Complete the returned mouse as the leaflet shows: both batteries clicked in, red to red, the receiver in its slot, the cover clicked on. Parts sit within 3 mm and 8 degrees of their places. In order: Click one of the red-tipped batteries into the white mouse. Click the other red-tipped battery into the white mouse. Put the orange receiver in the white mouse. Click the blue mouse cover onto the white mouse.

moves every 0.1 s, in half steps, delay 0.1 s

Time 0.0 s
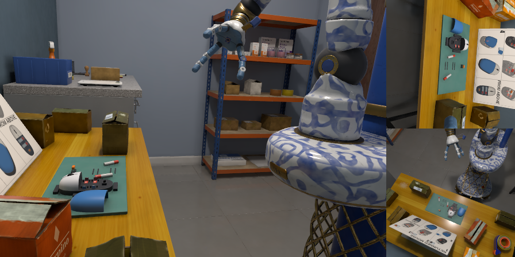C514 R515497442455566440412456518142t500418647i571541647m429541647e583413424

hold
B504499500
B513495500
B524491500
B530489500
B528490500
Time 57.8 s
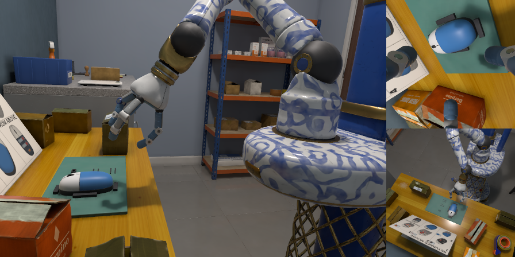C514 R464541402447585493564534431080t500452647i541524647m459524647e531441464

done
